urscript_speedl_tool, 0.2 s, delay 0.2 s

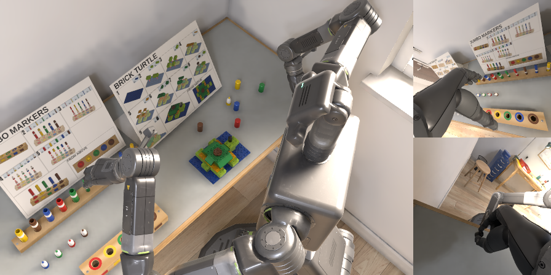R 408 1396 1051, 0 100 0, 54 0 -84, 3, tips 15 34 124, 16 60 125, 7 45 63, -10 42 57, -22 41 52. L -211 1118 556, 0 100 0, 95 0 -32, 96, tips 15 12 123, 21 -106 124, 4 -106 125, -13 -107 122, -28 -104 102. Base. Camera 1455, 3 85 53, 100 -4 0

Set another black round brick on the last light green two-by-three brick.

speedl(in_tool([-0.261, 0.083, -0.061, 0.01, -0.03, 1.07]), a=5) # right
rq_move(255) # right
set_thumb([0.000, 0.000, 0.000]) # right
set_index([0.000, 0.000, 0.000]) # right
set_middle([0.000, 0.000, 0.000]) # right
set_ring([0.000, 0.000, 0.000]) # right
set_little([0.000, 0.000, 0.000]) # right
speedl(in_tool([0.000, 0.000, 0.000, 0.00, 0.00, 0.00]), a=5) # left
rq_move(0) # left
set_thumb([0.000, 0.000, 0.000]) # left
set_index([0.000, 0.000, 0.000]) # left
set_middle([0.000, 0.000, 0.000]) # left
set_ring([0.000, 0.000, 0.000]) # left
set_little([0.000, 0.000, 0.000]) # left
set_base([0.000, 0.000, 0.00])
